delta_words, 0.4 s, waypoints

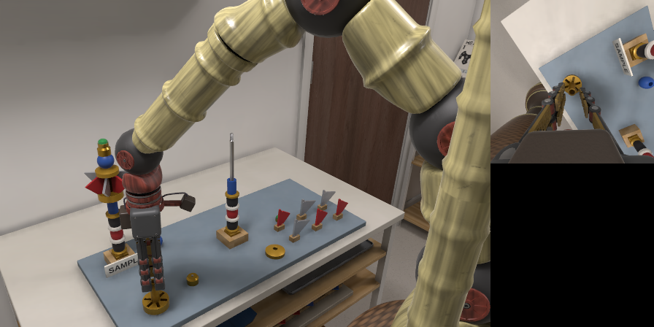R -184 589 671, 0 100 0, -20 0 98, 31. Base. Camera 1471, 0 44 90, 100 -1 0

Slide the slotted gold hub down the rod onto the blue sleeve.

R right 1 down 29 near 1 B500500500
